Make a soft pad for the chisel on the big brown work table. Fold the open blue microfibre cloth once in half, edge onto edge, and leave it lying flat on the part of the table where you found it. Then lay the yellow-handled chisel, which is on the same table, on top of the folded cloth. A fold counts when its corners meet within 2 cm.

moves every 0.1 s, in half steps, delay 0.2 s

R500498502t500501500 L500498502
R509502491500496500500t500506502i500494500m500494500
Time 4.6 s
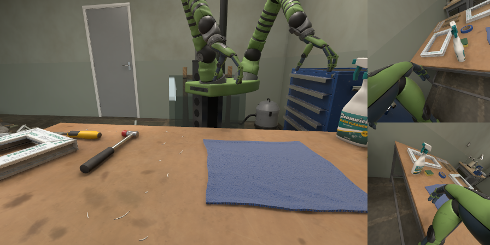C517 R545515460500600500559500419118t515472641i523610644m506610644e502393542 L652506485500600500441500581118t515527641i523390644m506390644e645398587

R522506474500488502500t500511502i500488500m500488500
R540512449503476504500t500511504i500488500m500488500
R557518426503468506500t500512501i500488500m500488500
R567524410503462506500t500510500i500488500m500488500
R572526405501460506500t500506498i500488500m500488500
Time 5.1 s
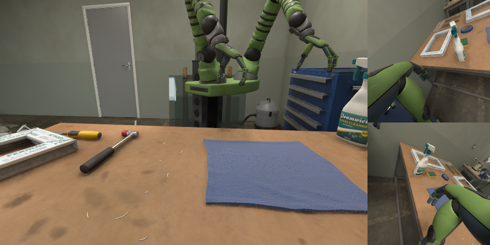C517 R550517452498600502568503427097t515485645i523597644m506597644e513393531 L652506485500600500441500581118t515527641i523390644m506390644e645398587

R570526406501460506500t500505499i500488500m500488500
R572524405503460506500t500506501i500488500m500488500
R572524405503458506500i500488500m500488500
R570526406503458506500t500508499i500488500m500488500e589572409
R570528408503460506500t500506500i500488500m500488500e583580414
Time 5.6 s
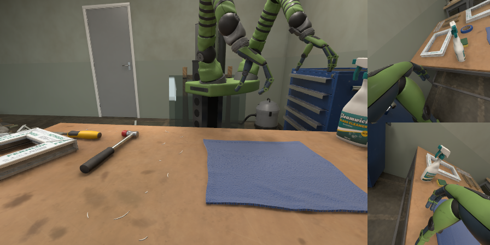C517 R564523432493600503586508449072t515493645i523579644m506580644e532400512 L652506485500600500441500581118t515527641i523390644m506390644e645398587

R570530408501460506500t500509501i500494500m500489500e578590417
R569536410501466504500t500512502i500495500m500495500e568600418
R567544412500472502500t500512501i500496500m500497500
R560546419500480502500t500512501i500497500
R553544429500484502500t500502500i500497499m500498499
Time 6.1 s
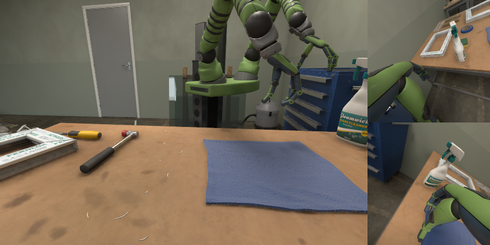C517 R581532408488599502597513480041t515509646i523565644m506565644e553424489 L652506485500600500441500581118t515527641i523390644m506390644e645398587

R542534445500488502500t500512501i499491497m500495498
R528524463498492500500t499504500i500500501m501500500
R517512479498494500500t500510501i499496499m500498500
R509504491t500499499i501505501m500503501
R504500497
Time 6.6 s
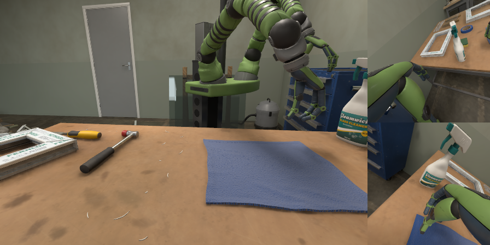C517 R590540396486599502598514489026t515520647i523560643m506562643e559440480 L652506485500600500441500581118t515527641i523390644m506390644e645398588

hold
hold
Rt500498500
hold
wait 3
R501496504
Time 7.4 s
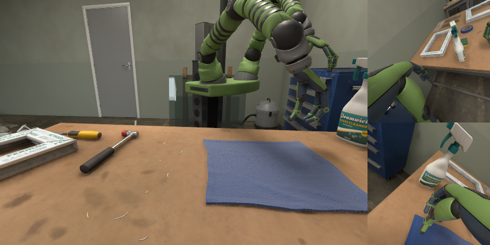C517 R590540395486599501598514490030t515518647i523563643m506564643e559442478 L652506485500600500441500581118t515527641i523390644m506390644e645398587

R501494506
hold
R501496504
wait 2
R505520503
R509544505
R515574506
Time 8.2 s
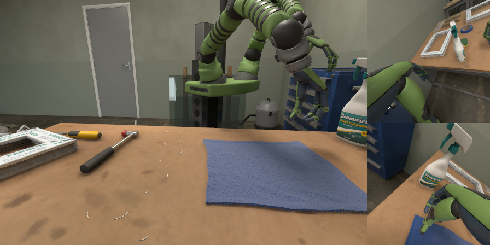C517 R591541395486599501598514490030t515518647i523563643m506564643e559442479 L652506485500600500441500581118t515527641i523390644m506390644e645398587

R515586504e517554481
R513582504
R509564503
R503542504
R501524504
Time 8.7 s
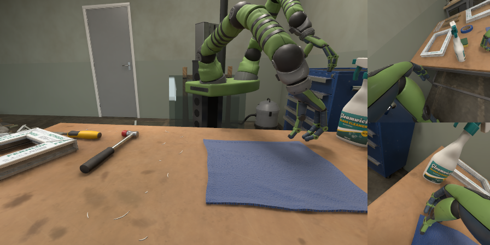C517 R593557396486599502598514490030t515518647i523563643m506564643e562450476 L652506485500600500441500581118t515527641i523390644m506390644e645398587

R498514502
Rt500501500i500502502
R496514503t500502500
Ri499504502m500502501
Rt500503500i499505502
R494512503t500504500i500501502m500499501
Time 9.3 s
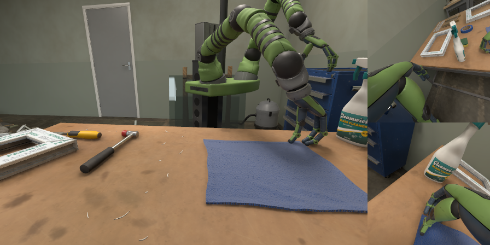C517 R594560396487599501599513490030t515517646i522561642m506563643e562453474 L652506486500600500441500581118t515527641i523390644m506390644e645398587

R492506503t500505500i500498501m500497501
R490502504t500505500m500496501
R488500504t500505500i500497501m500495500
R488500504t500505500i500497501m500495500
R488500504t500505500i501496501m500495500
R488502504t500505500i500495500m500495500
R490502504t500505500i500495500m500495500
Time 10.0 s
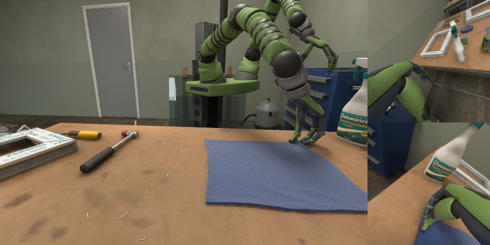C517 R593559396486599501598514490018t515523647i523557644m506556644e561452475 L652506485500600500441500581118t515527641i523390644m506390644e645398587

R490502504t500505500i500494500m500495500
Rt500505500i500495500m500495500
Ri500494500m500495500
Rt500504500i500494500m500495500
R496498503i500494499m500494499
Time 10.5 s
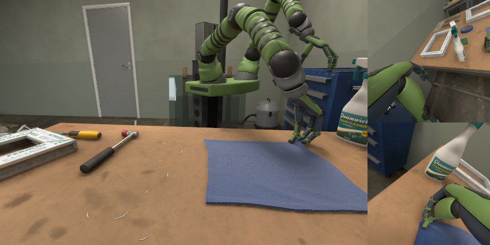C517 R591559396486599501598514490006t515529646i523550644m506550644e560452475 L652506485500600500441500581118t515527641i523390644m506390644e645398587

R492478503t499500500i500493499m500494499
R483452505t500501500i499497499m500499499
R465420508500500498500t500508500i498495497m500498498
R447404511499500496500t501515499i497493495m500497497
R423408512499500494500t501518499i497490495m500495497e455434521
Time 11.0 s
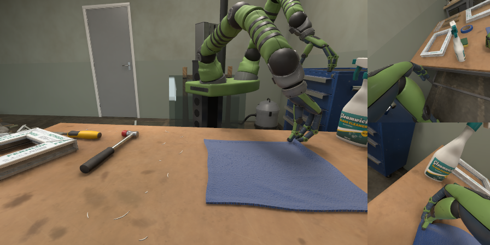C517 R590555396486599501598514490003t515527646i524544645m506545644e558447476 L652506485500600500441500581118t515527641i523390644m506390644e645398587

R409420515
R395436515499500494500
R389450516501500494500m499494497
R381468517501500494500
R379482517501500494500
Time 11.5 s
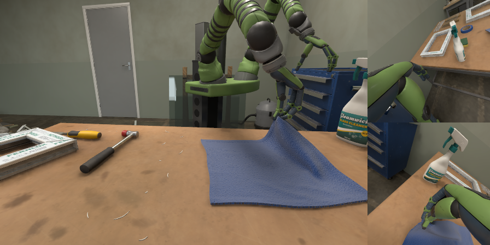C517 R574538398490599500599510489001t514529646i524544644m507546644e549435480 L652506485500600500441500581118t515527641i523390644m506390644e645398587

R380496519499500494500
R381508517499500492500
R389522516e446514490
R401532514501500494500e455524487
R427530512
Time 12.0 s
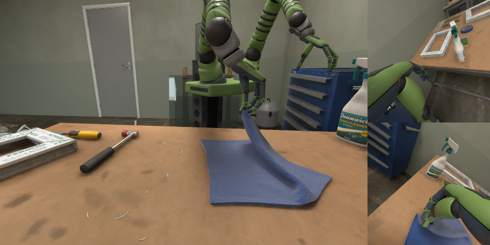C517 R544535402496600500599504489001t514529646i524544644m506546644e530431481 L652506485500600500441500581118t515527641i523390644m506390644e645398587

R451524510
R475512506
R488506504 L501498504
hold
R498498502
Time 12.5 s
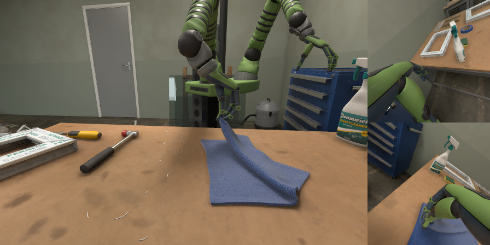C517 R531541404498600501599502490001t514530646i524544644m506546644e525434480 L652506485500600500441500581118t515527641i523390644m506390644e645398587

hold
hold
R484512503498500498500
R468530503
R452546506499500496500
R450552506
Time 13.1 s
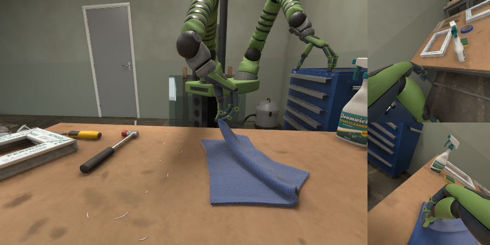C517 R529543404498600500599502489001t514530646i524544644m506546644e523436479 L652506485500600500441500581118t515527641i523390644m506390644e645398587

R458554505500500498500
R470548503
R484536503
R492522503
hold
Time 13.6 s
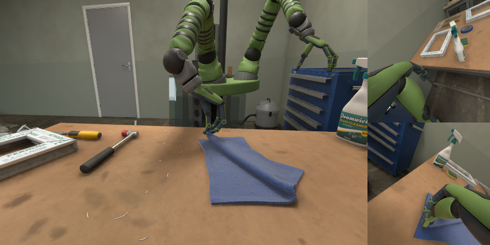C517 R520555404500600500599500489001t514530646i524544644m506546644e518444475 L652506485500600500441500581118t515527641i523390644m506390644e645398587

hold
R500498502
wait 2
Rt502513499i497493496m500496497
Rt501504500i499503498m500505499
Rt501493501i500515500m500514500
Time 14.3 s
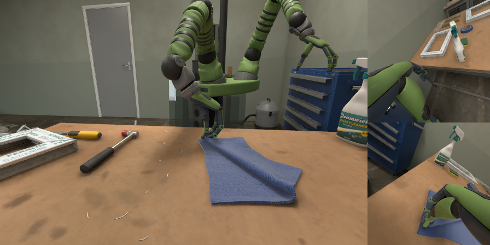C517 R519557404500600500599500489001t514530646i524544644m506546644e518445475 L652506485500600500441500581118t515527641i523390644m506390644e645398587

Rt501488501i500518500m500515500
Rt501486500i500516500m500513500
Rt500493500i500507500m500506500
Rm500502500
hold
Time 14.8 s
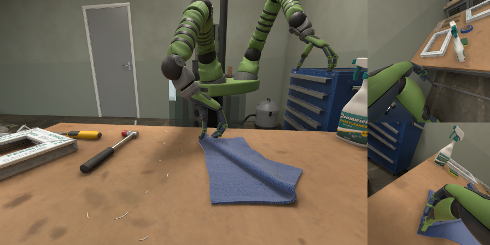C517 R519557404500600500599500489031t515518647i523564644m506564643e518445475 L652506485500600500441500581118t515527641i523390644m506390644e645398587

hold
Rt500505500i499497499m500499499
R500490512t500510500i499494498m500497499
R501480530t500512500i499493498m500496499
R504458540500502500500t500508500
R509436533500506500500t500503500i500498500m500497500e511438531
R516428510500520500500t500499500i500499501m500497501
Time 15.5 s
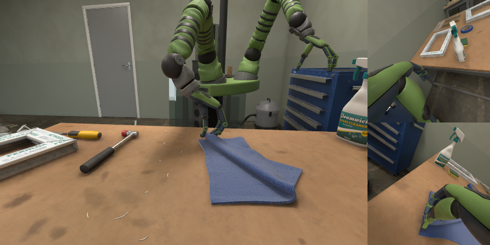C517 R519555407500600500599500489017t515528647i522558642m506561642e518443476 L652506485500600500441500581118t515527641i523390644m506390644e645398587

R526444486500542500500t500489499i501507502m500504501
R533464468500560500500
R538476459500568500500
R542478457500568500500t500496500
R541478455500568500500
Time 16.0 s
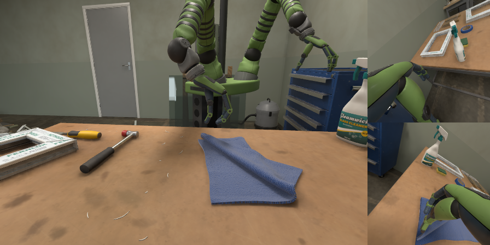C517 R525543405500600500591500458027t515521647i523563644m506563643e522429483 L652506485500600500441500581118t515527641i523390644m506390644e645398587

R541478455498568500500e546478511
R541478455498570500500e554482510
R542478457498570500500
R541480455498570500500
R541482455498568500500
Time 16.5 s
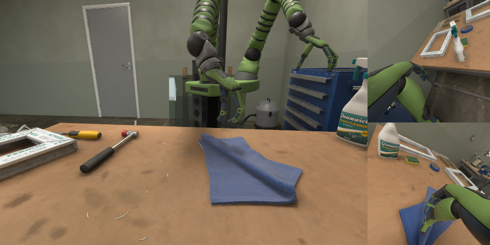C517 R534539394500600501556500417030t515518647i523564644m506564643e532424486 L652506485500600500441500581118t515527641i523390644m506390644e645398587

R543488455500568500500
R547492450498568498500
R550494445497568496500
R550498443495568493500
R550502445495566493500
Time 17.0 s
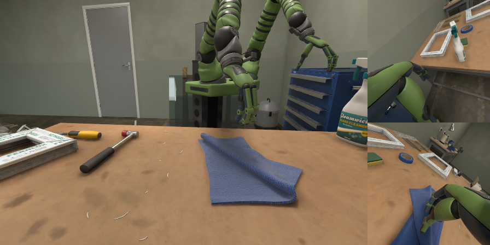C517 R544537382502600500505500400030t515518647i523564644m506564643e555428485 L652506485500600500441500581118t515527641i523390644m506390644e645398587

R550506445493564493500e645626497
R552508447493562493500e625640496
R552508447492562491500e596648495
R550506447494562491500
R549508450495560493500
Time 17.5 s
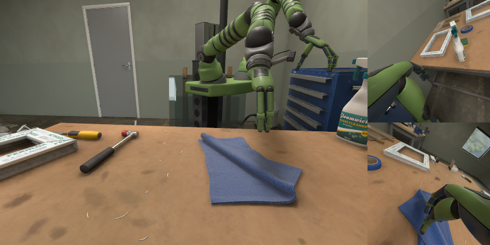C517 R555538369507600494456497410030t515518647i523564644m506564643e585455485 L652506485500600500441500581118t515527641i523390644m506390644e645398587

R540508459495552495500
R530508471495538495500
R516502483495524497500
R507498493497514496500
R504498499
